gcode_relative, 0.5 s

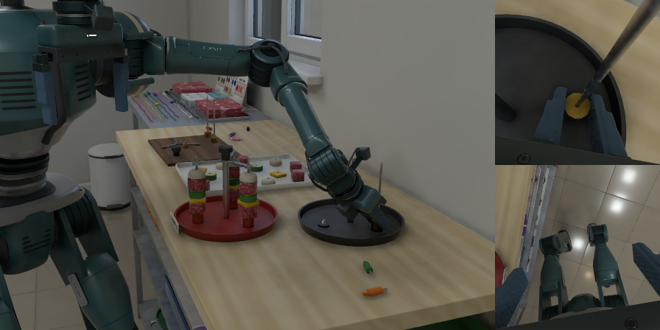R 346 -69 334, 0 0 -100, 0 -100 0, 110. L 534 502 30, 20 68 -70, 96 -27 0, 24. Base. Camera 1041 -521 499, -62 72 -30, 76 65 0

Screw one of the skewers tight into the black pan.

T2 G91 G1 X-0.3 Y0.1 Z0.0 A-0.1 B-0.2 C-1.5 S37.8
